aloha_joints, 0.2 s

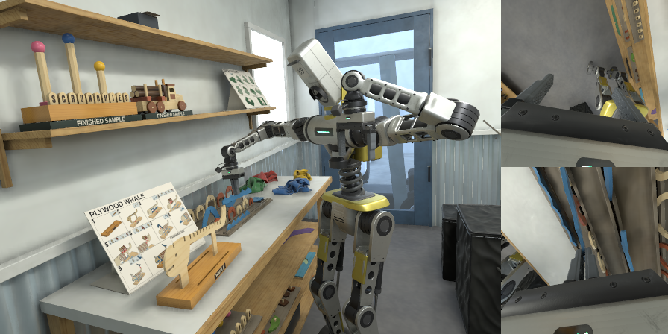R joints 58 90 -74 104 -88 76 -16, 331 -445 136, -6 10 -99, 49 -86 -12, 5. L joints 163 85 -124 130 -59 115 -129, 249 328 390, 0 0 -100, 0 -100 0, 110. Torso joints 476. Base. Camera 945 1086 553, -41 -89 -18, -90 43 -9
[2.849, 1.479, -2.166, 2.277, -1.021, 2.004, -2.254, 1.00, 1.004, 1.565, -1.286, 1.821, -1.529, 1.332, -0.278, 0.05, 0.476, 0.000, 0.000, 0.000]

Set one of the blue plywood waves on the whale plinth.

[2.849, 1.479, -2.166, 2.277, -1.021, 2.004, -2.254, 1.00, 1.030, 1.412, -1.249, 1.702, -1.543, 1.400, -0.203, 0.00, 0.476, 0.000, 0.000, 0.000]
